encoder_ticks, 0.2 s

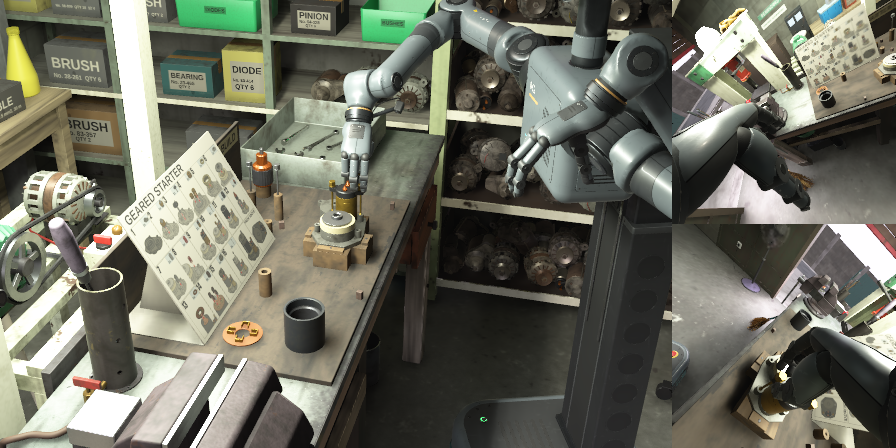R joints 61 87 -68 128 108 -42 -30, 479 -153 962, 2 4 -100, 25 97 4, 19, tips 17 29 123, 25 65 124, 6 65 125, -13 40 66. L joints -39 66 100 139 114 -107 23, 248 422 1249, 0 1 -100, -100 0 0, 96, tips 17 13 122, 29 -106 123, 6 -107 125, -18 -107 121. Torso joints 661. Base. Camera 677 1584 1848, -7 -87 -49, -100 8 -1
2744,3035,1280,3500,3274,1572,1703,19,17,29,123,25,65,124,6,65,125,-13,40,66,1602,2796,3191,3631,3341,831,2312,96,17,13,122,29,-106,123,6,-107,125,-18,-107,121,661,0,0,2048

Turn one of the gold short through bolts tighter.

2735,2928,1345,3356,3437,1357,1368,19,17,29,123,25,65,124,6,65,125,-13,41,66,1599,2792,3189,3633,3340,835,2310,96,17,13,122,29,-106,123,6,-107,125,-18,-107,121,663,0,0,2048
